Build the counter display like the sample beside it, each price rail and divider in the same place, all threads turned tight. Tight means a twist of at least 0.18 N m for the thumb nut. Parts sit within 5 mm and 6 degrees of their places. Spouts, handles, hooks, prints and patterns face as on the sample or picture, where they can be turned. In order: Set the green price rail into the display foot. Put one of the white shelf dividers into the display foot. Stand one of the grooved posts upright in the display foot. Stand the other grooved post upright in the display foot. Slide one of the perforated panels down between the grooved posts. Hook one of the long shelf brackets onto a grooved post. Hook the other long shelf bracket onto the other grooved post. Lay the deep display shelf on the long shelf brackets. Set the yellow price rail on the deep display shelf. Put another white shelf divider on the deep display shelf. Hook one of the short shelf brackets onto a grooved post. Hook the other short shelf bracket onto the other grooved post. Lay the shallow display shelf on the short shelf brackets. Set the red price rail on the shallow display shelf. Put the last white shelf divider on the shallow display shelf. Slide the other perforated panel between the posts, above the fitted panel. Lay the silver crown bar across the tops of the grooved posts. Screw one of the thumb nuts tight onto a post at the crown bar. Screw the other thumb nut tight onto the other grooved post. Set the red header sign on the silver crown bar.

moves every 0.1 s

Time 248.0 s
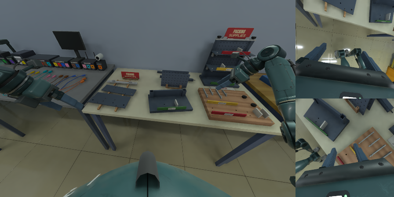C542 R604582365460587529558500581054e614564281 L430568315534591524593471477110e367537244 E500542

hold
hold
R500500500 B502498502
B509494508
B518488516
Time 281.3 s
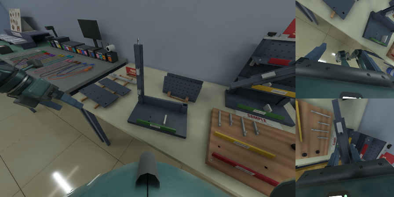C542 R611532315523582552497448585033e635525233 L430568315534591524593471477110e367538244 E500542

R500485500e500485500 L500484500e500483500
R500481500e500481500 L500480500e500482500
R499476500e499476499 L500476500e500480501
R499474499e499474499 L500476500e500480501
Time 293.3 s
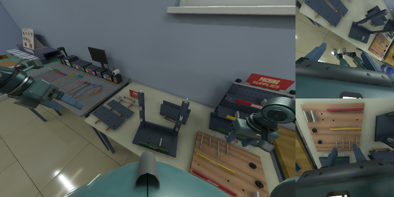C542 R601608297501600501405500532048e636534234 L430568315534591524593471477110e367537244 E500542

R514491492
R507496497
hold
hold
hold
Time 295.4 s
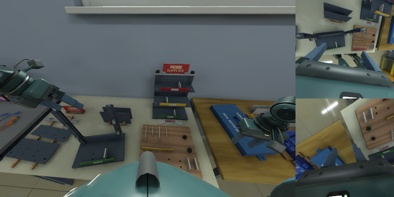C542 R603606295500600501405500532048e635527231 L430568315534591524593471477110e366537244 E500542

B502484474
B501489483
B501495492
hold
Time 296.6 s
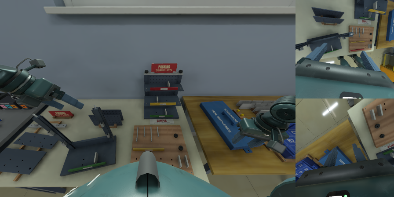C542 R603606295501600501405500532048e635527232 L430568317534591523592472473101e367537245 E500542

L499510528502514503460
L499514536503518504460
L500520541503522505460
L502526542504524505460
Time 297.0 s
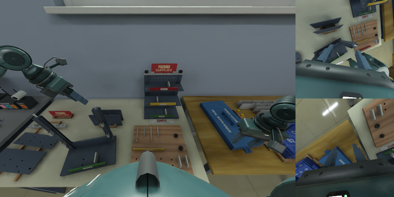C542 R603606295501600501405501532048e635527231 L431575333535592516582479446065e370539259 E500542

L504532539504524504460
L506536535504523504467
L509539530504524504500e517511532
L513541526505524503500e517511528
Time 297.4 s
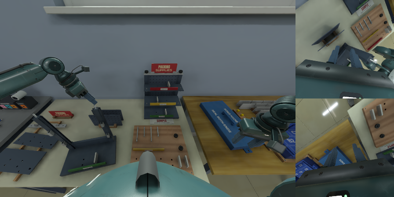C542 R603606295501600501405501532048e635527231 L434591347535593509558486420029e378543275 E500542

L516543522505524502500
L518545519505525502500
L519545516506525502500
L519545514506524502500
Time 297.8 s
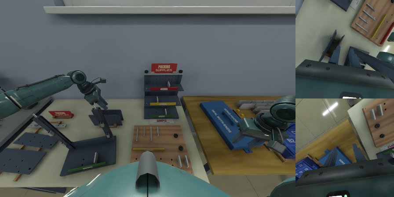C542 R603606295501600501405501532048e635527231 L443611355535594503525494403028e387551286 E500542

L516541511505522501500
L513536508504518501500
L509527505503513501500
L505518502502508500500e508505505
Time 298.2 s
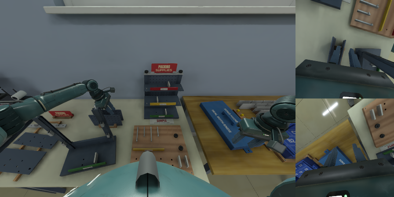C542 R603606295501600501405501532048e635527231 L448625358534594498500498400028e395558292 E500542

L501509501
hold
hold
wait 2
L500508500
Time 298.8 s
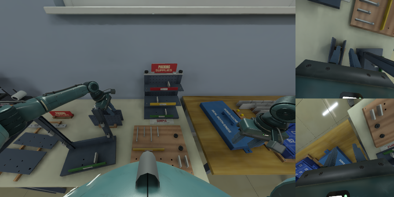C542 R603606295501600501405500532048e635527231 L448627358535594499499499400028e396559293 E500542

L499518500
L499525500
L500525500501500501500
L500521500
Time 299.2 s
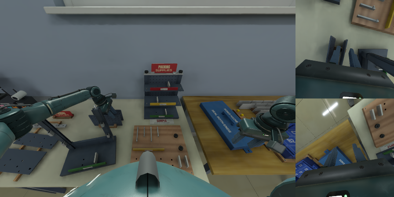C542 R603606295501600500405500532048e635527231 L448636358534594499499499400028e398563293 E500542

L500514500500500500500
L500507500
hold
hold
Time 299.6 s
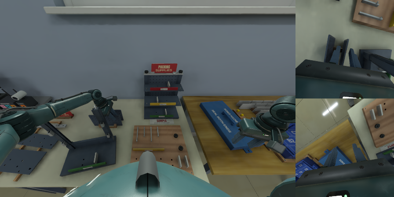C542 R603606295501600501405501532048e635527231 L448640358534594499499499400028e400565293 E500542

L500500500500500500472
hold
hold
hold
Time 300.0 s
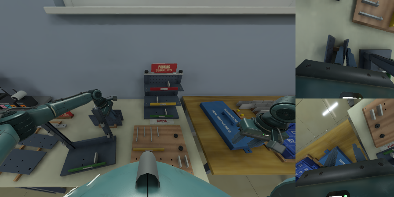C542 R603606295501600501405501532048e635527231 L447640358534594499499499400006e400565293 E500542

hold
hold
hold
hold
L500491500
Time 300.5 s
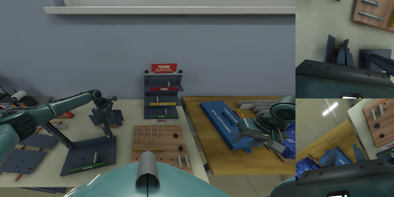C542 R603606295501600501405501532048e635527231 L448640358534594499499499400002e400565293 E500542

L500482500
L500473500
L499466499e489482498
L497459496501500501500
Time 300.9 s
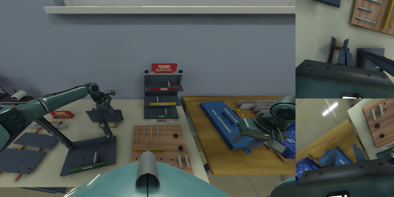C542 R603606295501600500405501532048e635527231 L447626357534594499499500400002e396560292 E500542

L495454493501499502500
L494451492501499502500
L493450492502499502500
L493451492
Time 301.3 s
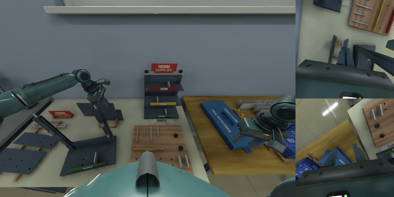C542 R603606295501600501405501532048e635527231 L444605354531595503501503400002e389551289 E500542

L492451492501499502500e490478493
L491451491501499502500e490476492
L490451491501499501500
L489451491501498501500
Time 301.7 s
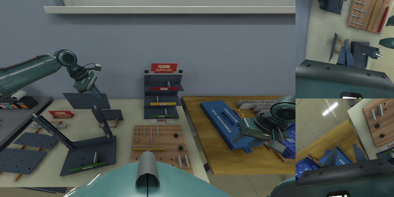C542 R603606295501600500405500532048e635527231 L440584350529595505502505400002e385542285 E500542

L489452490501498501500
L488453486500497500500
L488455482500496499500
L490460474499495498500
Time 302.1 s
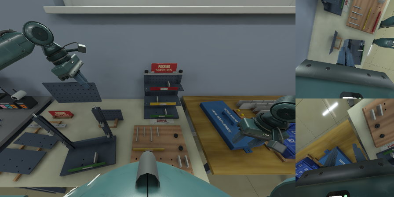C542 R603606295501600500405500532048e635527231 L435563343529595508508505400002e381535280 E500542

L493466467498494498500
L496474464497494498500e487493477
L499483465497495497500e488495477
L500493474497496497500e491499482
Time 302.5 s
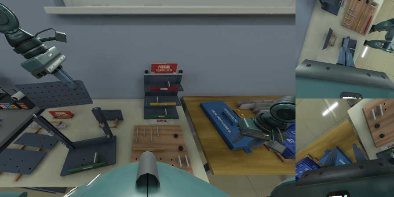C542 R603606295501600501405500532048e635527231 L433554329532594507517502401002e375533271 E500542

L500499483498497498500e494501487
L501502492
hold
hold
L500500500
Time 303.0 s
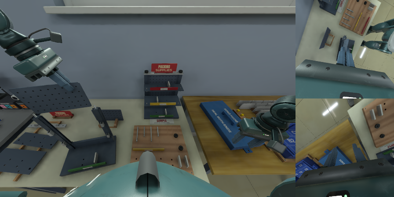C542 R603606295501600501405500532048e635527231 L433554326533594506519500402002e373533267 E500542

hold
hold
L499505501
L498511501499499500500
L498513500
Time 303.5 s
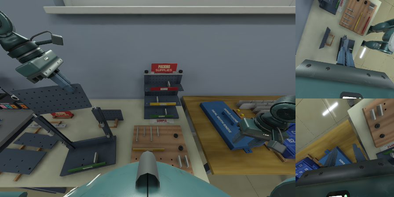C542 R603606295501600501405500532048e635527231 L433556326533594506519499402002e373534266 E500542

L499511500
L500510500
L500508500
L500505500
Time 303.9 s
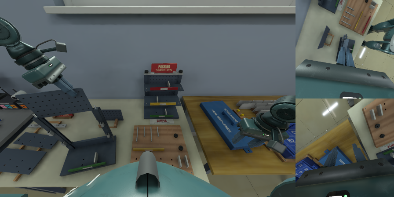C542 R603606295501600501405500532048e635527231 L432561326533594506519499402002e373535265 E500542

hold
hold
hold
L500509500
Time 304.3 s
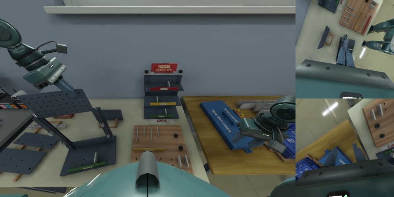C542 R603606295501600501405500532048e635527231 L433562326533594506519499402002e373535265 E500542

L499520500
L499532500
L500539500
L500544499
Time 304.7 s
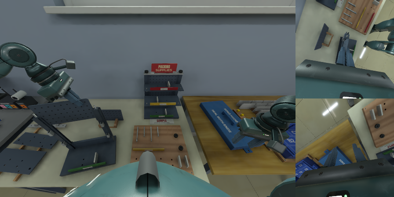C542 R603606295501600501405500532048e635527231 L432576326533594506519499402002e371538263 E500542

L499545500
L499545500
L499545500
L500545500e499506498
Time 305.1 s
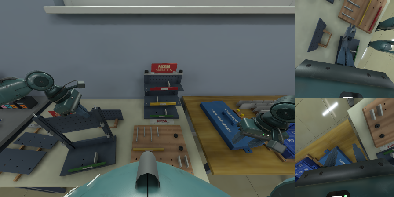C542 R603606295501600501405500532048e635527231 L432597326534594506519499402002e371543261 E500542

L500544500e500506500
L499543500e502507504
L499542499e502511503
L500535500e502508504
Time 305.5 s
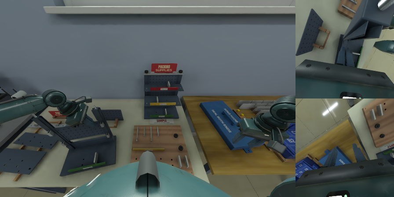C542 R603606295501600501405500532048e635527231 L432615326534594506519499402002e372546262 E500542

L500526500e502506504
L499517500
L500512499
L500507500
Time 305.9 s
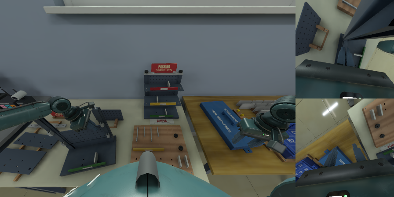C542 R603606295501600501405500532048e635527231 L432622326534594506519500402002e372549263 E500542

hold
L499501500
hold
L499500500
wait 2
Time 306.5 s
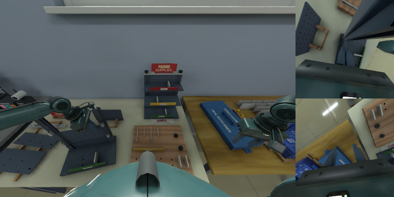C542 R603606295501600501405500532048e635527231 L432622326534594506519499402002e372549263 E500542

hold
L500500500500500501515
hold
L500500500
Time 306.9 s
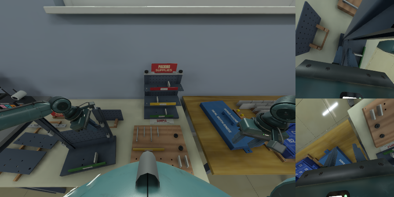C542 R603606295501600501405500532048e635527231 L432622326533594506519499402017e372549264 E500542

hold
hold
hold
L497491499
L494482498500500500506
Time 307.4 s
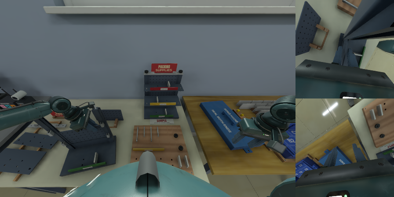C542 R603606295501600500405501532048e635527231 L432621326533594506519499402017e372548263 E500542

L492476498
L492475496500498500500
L497482489501493501500
L505492480501488502500
